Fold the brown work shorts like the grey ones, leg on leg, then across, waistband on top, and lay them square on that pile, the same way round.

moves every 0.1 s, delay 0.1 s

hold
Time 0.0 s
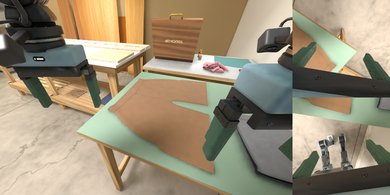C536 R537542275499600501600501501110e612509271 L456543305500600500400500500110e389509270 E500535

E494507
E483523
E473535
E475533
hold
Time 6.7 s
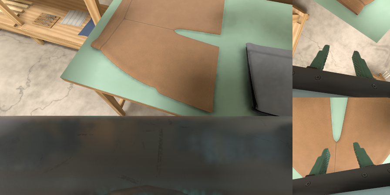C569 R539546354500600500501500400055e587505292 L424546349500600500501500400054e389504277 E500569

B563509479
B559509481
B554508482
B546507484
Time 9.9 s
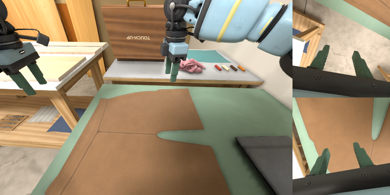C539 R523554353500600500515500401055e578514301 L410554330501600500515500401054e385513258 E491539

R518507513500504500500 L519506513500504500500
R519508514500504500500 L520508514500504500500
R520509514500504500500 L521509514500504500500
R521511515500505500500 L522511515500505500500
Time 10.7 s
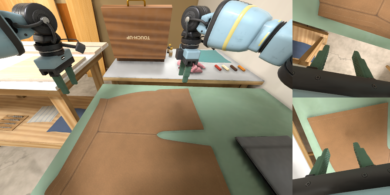C539 R540563366500600500500500400055e582520302 L428563343500600500501500400054e398516270 E491539

R516517515500503500500 L518517516501503500500
R515518514 L516518515
R513520514 L514520514500501500500
R511521513 L513521513
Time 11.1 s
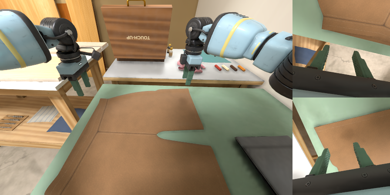C539 R547571372500600500496500400055e581525303 L436571349500600500496500400054e407521277 E491539

R510521512 L512521512
R509520511 L510520511
R507519510 L509519510
R506518508 L507518508
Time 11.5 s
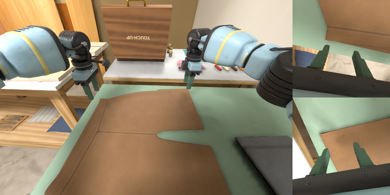C539 R551579377500600500496500400055e578530305 L441579354501600500496500400054e414527281 E491539

R505515507 L505515507
R502508504 L503509504
R500502501
hold
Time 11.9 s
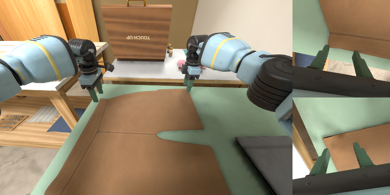C539 R553585380500600500496500400055e574534306 L443585357501600500496500400054e419531283 E491539

hold
R501504501 L500504500
R501508501 L501508500
R500510502 L501510500
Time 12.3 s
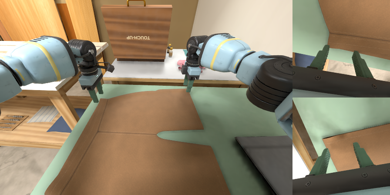C539 R553586380500600500496500400055e574535306 L443586357501600500496500400054e418531283 E491539

R501511503 L502511500
R501512503 L502512499
R500512502 L502512499
R500511502 L501511500
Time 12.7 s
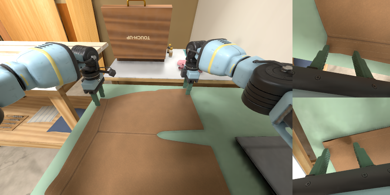C539 R553591381500600500496500400055e573538307 L444591357501600500496500400054e418533284 E491539

R501508502 L501509500
R501505501 Le502497501
L500501500
R500500500
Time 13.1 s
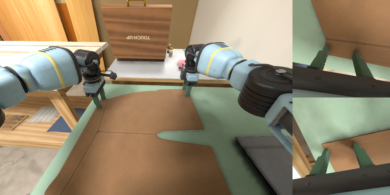C539 R553594382500600500496500400055e571540307 L444594357500600500496500400054e418534284 E491539

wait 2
R500502500 L500501500
R500503500 L500503500
R500504500 L500504500
R500505500 L500504500
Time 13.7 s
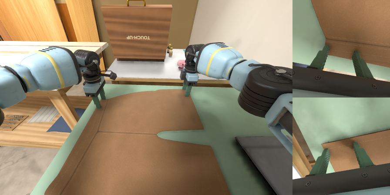C539 R553595382500600500496500400055e571540307 L444595357501600500496500400054e418534284 E491539

hold
hold
R500505499500500500492 L500502499500500501493
R500505498500500500490 L500502498500500501490
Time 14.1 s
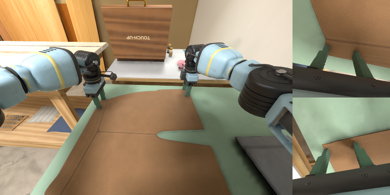C539 R553595382500600500496500400054e572540307 L444595357501600500496500400053e418534284 E491539

R500505497499500500494 L500502498500500500494
R500505497499500500490 L500503498500500500490
R500505497 L499503498
R501505497500500500494 L499503497499500500495
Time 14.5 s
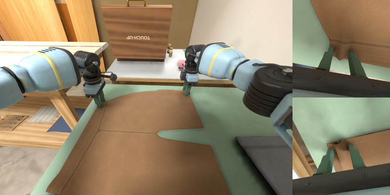C539 R553595381500600500496500400035e574539307 L444595356500600501496501400034e417534283 E491539

R501505497 L499503497
R501505497499500499494 L499503497500500500494
R501505497 L500503497
R501505497500500500494 L499503498500500500494
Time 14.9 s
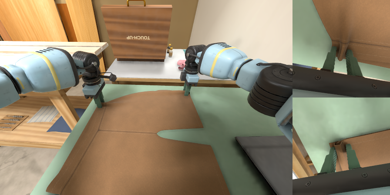C539 R553595380500600500496500400023e577539306 L444595354501600500496501400023e415533283 E491539

R501505497 L499503497
R501505497499500500493 L499503497499500501493
R501505497 L499503498
R501505497500500500495 L499503498500500500497
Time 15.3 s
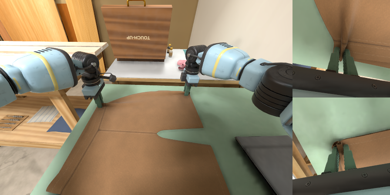C539 R553595379500600500496500400013e580538306 L444595353500600500496500400011e414533282 E491539

R501505497 L499503497
R501505497499500499495 L499503497
R501505496499500499495 L499503497
R501505497 L499503497
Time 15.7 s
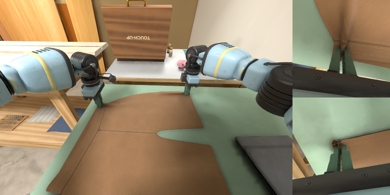C539 R553594377500600501496501400005e582538306 L444595352501600501496501400007e412532282 E491539

R501505498
hold
R501505499499500500490
hold
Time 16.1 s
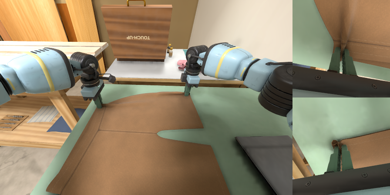C539 R553594377500600501496501400004e583537305 L444595351501600501496501400007e411532281 E491539

hold
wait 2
R501497499502500499500e506492498 L499499499501500501500
R501489499504500499500 L499495499504500501500
R501483498506500499500 L499491499506500500500
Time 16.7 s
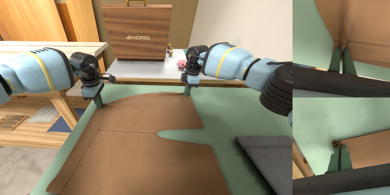C539 R553594376500600502496502400004e584536305 L444595351500600501496501400007e411531281 E491539

R500481497507501500500 L499489499507500499500
R500479497508500500500 L500488498508500499500
R500479497508500500500 L500488498509500500500
R500477495509500499500 L500487497509500500500
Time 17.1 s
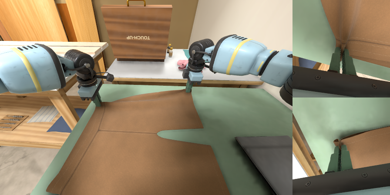C539 R553587376500599511496511401004e592531302 L444592351501599510496510401007e405528277 E491539

R500476494510500499500 L500487496509500499500
R500475492510500500500 L499487496510500499500
R499475491510500500500 L499487495511500500500
R499475490511500499500 L500486494511500500500
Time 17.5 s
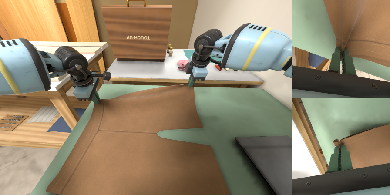C539 R553575373501596526496526404004e600525297 L444585349502596527496527404007e397523272 E491539

R500475489511500499500 L500486494510500499500
R500475487511500499500 L499487493511500499500
R499476486511500500500 L499487492511500499495
R499477484511500500500e516488484 L500488491511500500500
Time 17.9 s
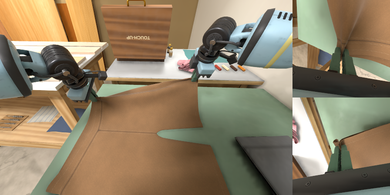C539 R553564367502591542497542410004e608520291 L444579346502590543496543410007e390520266 E491539

R499478483511500499500e515493486 L500488492511500500500
R499479483511500499500e515504490 L500489491511500499500
R500481483511500499500e515508491 L499489491511499499500
R500482482511500499500e513508492 L500490490510500500500
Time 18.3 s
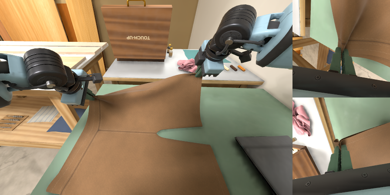C539 R552555361502583555497556417004e615518285 L444575343503583555496556417005e385518260 E491539

R499483482510500500500 L499491490510500500500
R499485483509500500500e509504493 L499492491510500500500
R499487483509500499500e508507495 L499493491509500500500
R500489484508500499500 L499494492508500500500
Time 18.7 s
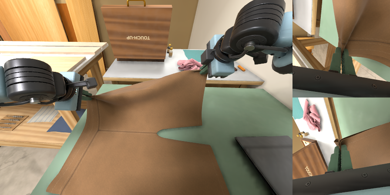C539 R552547352502572569497569428004e620521282 L443570338503572569497569428005e380518255 E491539

R500490486507500499500 L500495492507500499500
R499490487507501500500 L500496492507500499500
R499493488506501500500 L499496494506500500500
R500496493 L499497497
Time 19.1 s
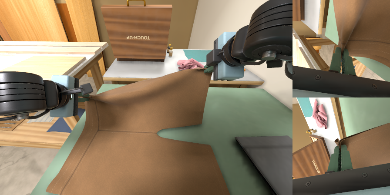C539 R552543346503565576498576435004e623522280 L443568335504565576497576435005e376519251 E491539

L500499499
hold
L500500500501500500500
R500500500501500500500
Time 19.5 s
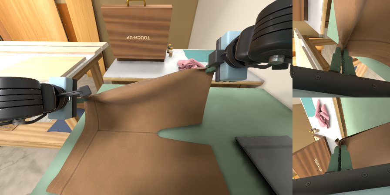C539 R552541343503562578497579438004e623521279 L443567333503562578497578438005e376520251 E491539

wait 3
R500500500
hold
R500499499
R500497494501500500500 L500498497501499500500
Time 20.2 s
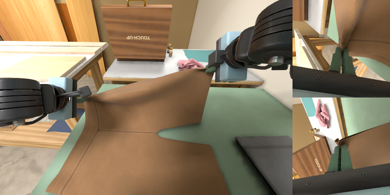C539 R552541343503561579497579439004e623522279 L443567333504562579497579438005e376520251 E491539

R499493488e501505501 L500496493
R499491483502500500500 L499495491502500500500
R500491481502500499500 L499495489503500500500
R500490479503500499500 L499495489e493506494
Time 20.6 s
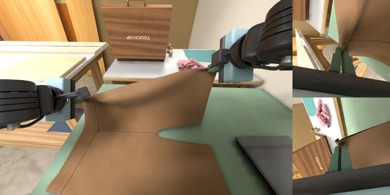C539 R551539339503560580497580440004e624523279 L443566331503561580497580440005e375520249 E491539

R499492479 L500496489502500500500e494507495
R499494481502500500500 L499497490502500500500e495506495
R499495485 L499497492502500500500e496502495
R500497492 L500499495
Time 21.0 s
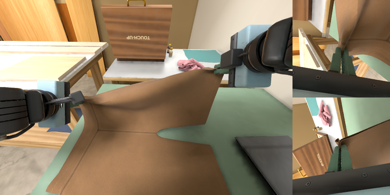C539 R551536331503558581498581442004e625521277 L443564327503558581497581442005e372522247 E491539

R500499498
hold
hold
hold
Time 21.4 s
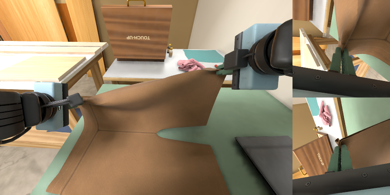C539 R551535327503558582498582442004e625520277 L443564325503557582497582443005e372522246 E491539

R500500500
hold
hold
R500500501 L499499501 B499500500
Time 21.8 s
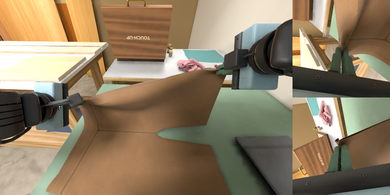C539 R551535328503558582498582442004e625520277 L443564325503557582497582443005e372522246 E491539

R499500502 L499499502 B498500499
R498499503 L498499502 B497500499
R498499504 L498500503 B497500499
R498500505 L497500504 B496500498
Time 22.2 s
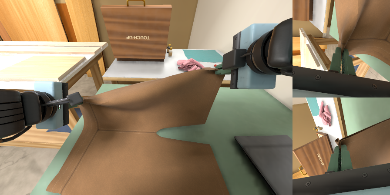C539 R550535328503558582498582443004e624520277 L443563326503557582497582443005e372522246 E491539

R498500506501499500500 L497500504500499500500 B495500497
R497500507 L496500504 B493500497
R496500508 L496499505501499500500 B492500497
R495499509 L495500507 B492500497
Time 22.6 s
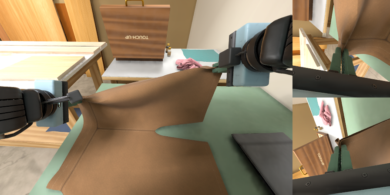C539 R549535331503557582499582443004e623520278 L441564327503558582498582442005e372523246 E491539

R495499510500499500500 L495500508 B491501496
R495500511 L494500508500499500500 B491501496
R494500511 L494499508 B490500495
R494500512501499500500 L494499509501499500500 B489500495
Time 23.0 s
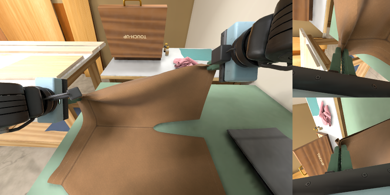C539 R547535335502558582499582442004e621520280 L439564330502557582498582443005e372523246 E491539

R494500513 L494499509501498500500 B488500495
R493499514500498501500e494498504 L492499509 B487500495
R492499515e494497504 L492500510500499500500 B487501494
R492499515501499500500 L492500511500499500500 B486501494
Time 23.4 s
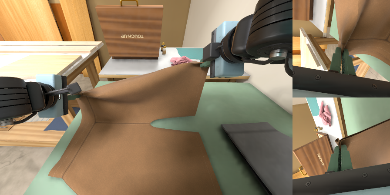C539 R544535341501557582500582443004e619520282 L437563334500557582500582443005e372524246 E491539

R491499516501499500500 L491500511500499500500e502497501 B485500494
R491499516 L491499511501498500500 B485500494
R492500516500498500500 L491499511 B485501493
R490501518 L490501512500499500500 B484501493
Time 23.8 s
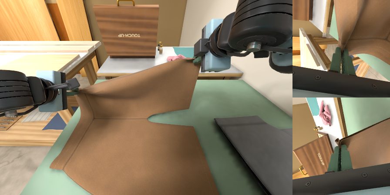C539 R541534348499557582501582443004e615519285 L433563339499558582501582442005e373523247 E491539

R490500518501499500500 L489500513500498500500 B484500493
R490499517501499500500 L491499512 B484500493
R491500518501498500500 L491500512501499500500 B484501493
R489500518 L489500513501498500500 B483501493
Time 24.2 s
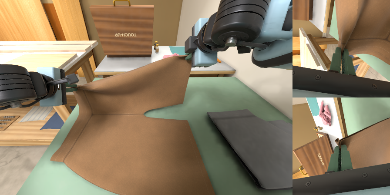C539 R536535356497557582502582443004e610520290 L428563345497558582502582442005e373524248 E491539

R489499518500499500500 L489499513 B483500493
R490499518500498500500 L490499512500498500500 B483500493
R490500518 L490500513 B483501492
R489500518501499500500 L489500513500498500500 B483501492
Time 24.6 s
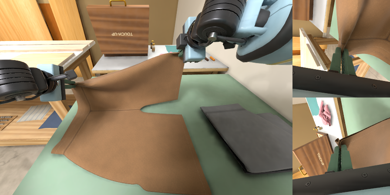C539 R531535365495558581504582442004e604520293 L424563351495557582504582443005e373525250 E491539

R488500518501498500500e487498506 L488500512e503499504 B483500493
R489500517 L489500511501499500500e502498502 B484500493
R490499517 L490499512501498500500 B484501493
R489499517500498500500 L490500512 B484501493
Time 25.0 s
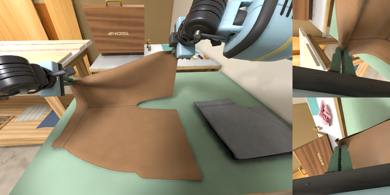C539 R526535372493557582505582443004e599520295 L419564356494558581505582442005e375525251 E491539

R489500517 L489501511500499501500 B484500493
R490499516501499500500 L490499510501498501500 B485500494
R490500516501499500500 L490499511 B485501494
R490500515 L490500511500499500500 B485501494
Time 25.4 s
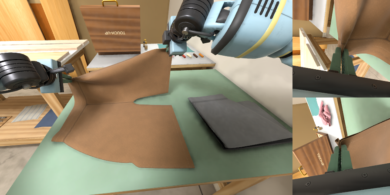C539 R521535380492558581506582443004e592520299 L414564362491557581506582443005e375525253 E491539

R489499514501499501500 L490500509500499500500 B486500494
R491499514501498501500 L491499509501498500500 B487500494
R492500514 L492499510 B487500494
R491500512500499500500 L491500509500499500500 B488500495
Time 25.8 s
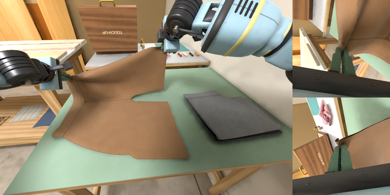C539 R516535387490557581507582443004e586521301 L410563366490557581507582443005e377526255 E491539

R492499511 L491500507500499500500 B489501495
R492500511501499500500 L493500507 B489501495
R493500510 L493500507501499500500 B490500496
R494499509501499500500 L494499506 B491500496
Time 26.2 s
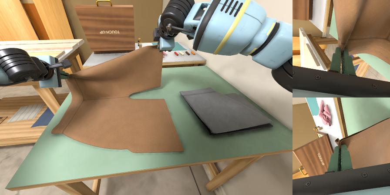C539 R512535392488557581508582443004e580522303 L407564370489558581508582443005e378526256 E491539

R494499509500499500500 L494499506500499500500 B492500496
R494500508 L494500505 B493500497
R495500506 L495500505 B493500498
R496500505 L496500504501499500500 B494500498
